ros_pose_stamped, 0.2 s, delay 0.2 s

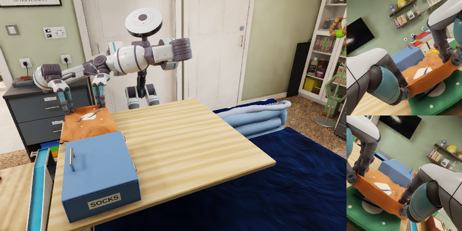R 626 -487 967, 43 13 -90, 88 18 44, 0, tips 17 44 153, 29 61 154, 5 64 155. L 611 -344 967, 42 -8 -90, -90 6 -43, 0, tips 23 -46 154, 25 -68 155, 6 -65 154. Base. Camera 1668 -309 1407, -84 28 -46, 33 94 -2
right_pose: {position: {x: 0.6260, y: -0.4870, z: 0.9669}, orientation: {x: 0.613, y: 0.756, z: 0.188, w: 0.130}}
right_gripper: {position: 0.0000}
right_thumb: {thumb_x: 0.0170, thumb_y: 0.0437, thumb_z: 0.1531}
right_index: {index_x: 0.0290, index_y: 0.0614, index_z: 0.1545}
right_middle: {middle_x: 0.0052, middle_y: 0.0640, middle_z: 0.1546}
left_pose: {position: {x: 0.6115, y: -0.3444, z: 0.9669}, orientation: {x: -0.662, y: 0.716, z: -0.179, w: 0.129}}
left_gripper: {position: 0.0001}
left_thumb: {thumb_x: 0.0225, thumb_y: -0.0458, thumb_z: 0.1537}
left_index: {index_x: 0.0248, index_y: -0.0679, index_z: 0.1554}
left_middle: {middle_x: 0.0061, middle_y: -0.0648, middle_z: 0.1535}
base: {forward: 0.0000, left: 0.0000, turn_left: 0.000}

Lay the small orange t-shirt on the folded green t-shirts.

right_pose: {position: {x: 0.6208, y: -0.4876, z: 0.9627}, orientation: {x: 0.612, y: 0.756, z: 0.190, w: 0.134}}
right_thumb: {thumb_x: 0.0241, thumb_y: 0.0731, thumb_z: 0.1422}
right_index: {index_x: 0.0280, index_y: 0.0412, index_z: 0.1454}
right_middle: {middle_x: 0.0068, middle_y: 0.0549, middle_z: 0.1498}
left_pose: {position: {x: 0.6071, y: -0.3454, z: 0.9628}, orientation: {x: -0.662, y: 0.716, z: -0.178, w: 0.130}}
left_gripper: {position: 0.0000}
left_thumb: {thumb_x: 0.0248, thumb_y: -0.0754, thumb_z: 0.1409}
left_index: {index_x: 0.0283, index_y: -0.0455, index_z: 0.1462}
left_middle: {middle_x: 0.0068, middle_y: -0.0587, middle_z: 0.1500}
base: {forward: 0.0000, left: 0.0001, turn_left: 0.000}
